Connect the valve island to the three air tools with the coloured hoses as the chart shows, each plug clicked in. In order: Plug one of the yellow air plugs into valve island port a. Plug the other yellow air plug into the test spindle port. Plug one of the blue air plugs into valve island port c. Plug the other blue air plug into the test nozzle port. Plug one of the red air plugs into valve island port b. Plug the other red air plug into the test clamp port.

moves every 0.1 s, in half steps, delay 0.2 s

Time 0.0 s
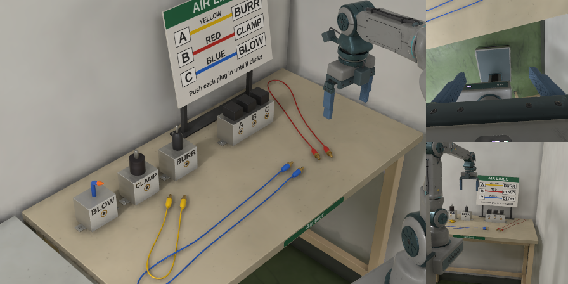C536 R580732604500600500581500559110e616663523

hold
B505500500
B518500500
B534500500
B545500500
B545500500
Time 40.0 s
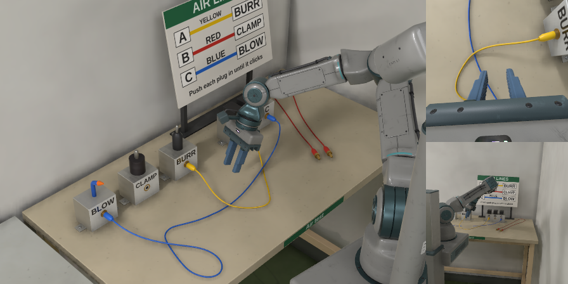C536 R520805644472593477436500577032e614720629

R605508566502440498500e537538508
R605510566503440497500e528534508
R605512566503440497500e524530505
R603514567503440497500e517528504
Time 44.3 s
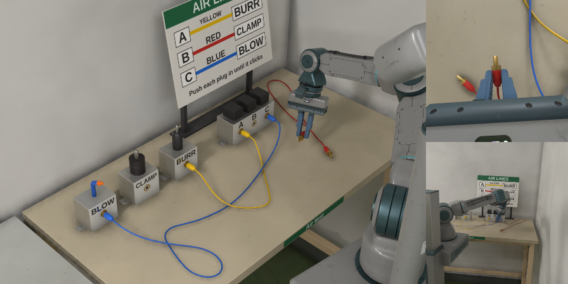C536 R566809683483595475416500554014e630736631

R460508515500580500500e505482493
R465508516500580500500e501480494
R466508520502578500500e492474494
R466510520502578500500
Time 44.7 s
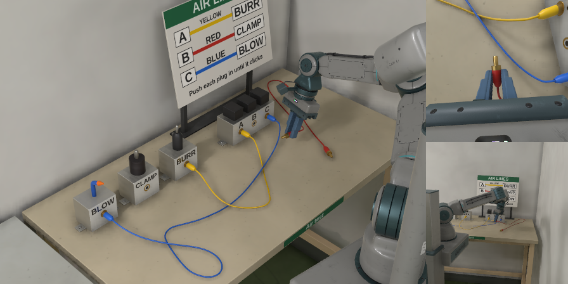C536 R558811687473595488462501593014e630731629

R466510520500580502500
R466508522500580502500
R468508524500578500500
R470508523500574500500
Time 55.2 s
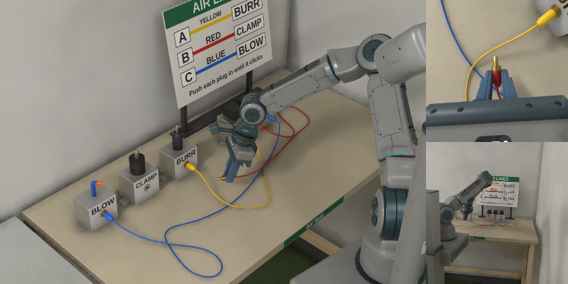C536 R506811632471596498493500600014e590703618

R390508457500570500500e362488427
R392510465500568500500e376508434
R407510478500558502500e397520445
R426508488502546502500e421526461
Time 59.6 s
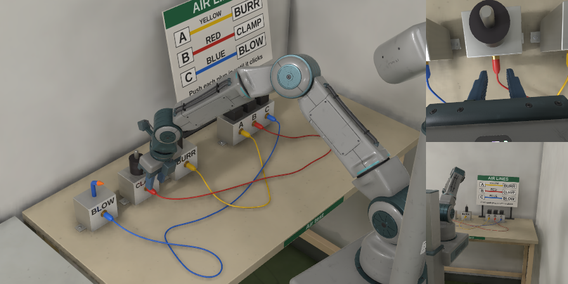C536 R465798621480596520571500570032e551701597

R545428455e551438464
R535450465e538456471
R523468476e525472482
R513484487e514486491
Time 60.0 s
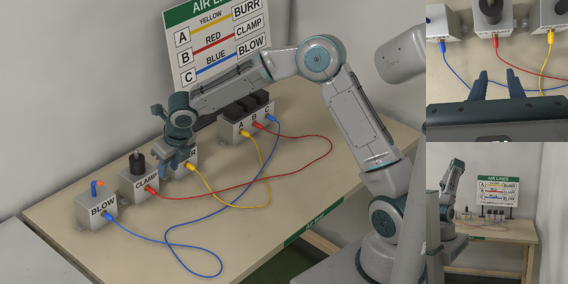C536 R473785613480596520571500570032e562687589

R505494497
hold
hold
hold
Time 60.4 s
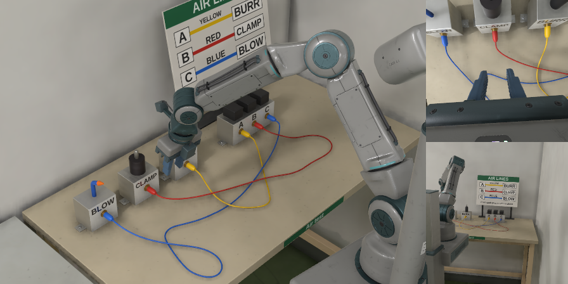C536 R475783612480596520571500570032e564685588

hold
hold
hold
hold
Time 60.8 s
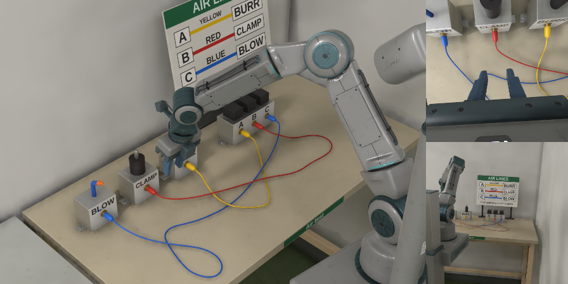C536 R475783612480596520571500570032e564685588

hold
hold
hold
hold
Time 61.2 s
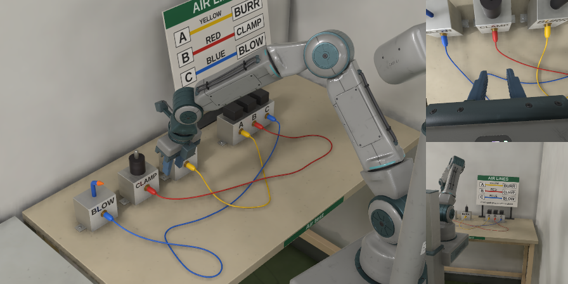C536 R475783612480596520571500570032e564685588

done
